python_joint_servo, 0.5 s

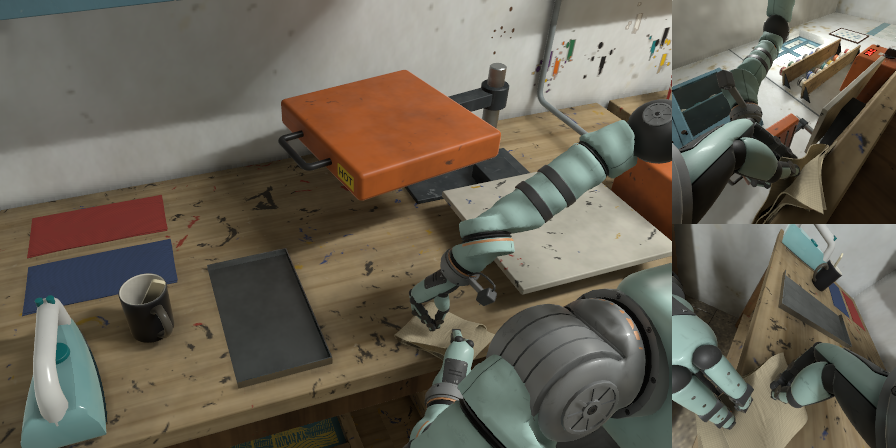R joints 101 6 -106 80 -114 41 -143, 388 170 35, -9 -15 -98, 49 85 -17, 0, tips 10 34 104, 17 40 105, 4 41 105. L joints -5 51 -50 118 57 40 -55, 338 143 26, 76 -42 -50, -40 31 -86, 0, tips 13 -32 106, 18 -43 106, 3 -41 106. Torso joints 299. Camera -271 556 832, 75 -24 -61, -32 -95 -1
right.servo_j([1.770, 0.102, -1.856, 1.404, -1.982, 0.713, -2.502])
right.gripper.move(0.000)
right.move_thumb(0.010, 0.034, 0.104)
right.move_index(0.017, 0.040, 0.105)
right.move_middle(0.004, 0.041, 0.105)
left.servo_j([-0.092, 0.897, -0.867, 2.055, 0.989, 0.697, -0.962])
left.gripper.move(0.000)
left.move_thumb(0.013, -0.032, 0.106)
left.move_index(0.018, -0.043, 0.106)
left.move_middle(0.003, -0.041, 0.106)
torso.move(0.299)

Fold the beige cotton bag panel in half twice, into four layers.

right.servo_j([1.773, 0.102, -1.853, 1.401, -1.974, 0.716, -2.510])
right.move_thumb(0.012, 0.037, 0.103)
right.move_index(0.018, 0.041, 0.104)
right.move_middle(0.003, 0.041, 0.104)
left.servo_j([-0.103, 0.897, -0.857, 2.078, 1.007, 0.682, -0.981])
left.move_thumb(0.013, -0.044, 0.102)
left.move_index(0.017, -0.036, 0.103)
left.move_middle(0.004, -0.036, 0.104)
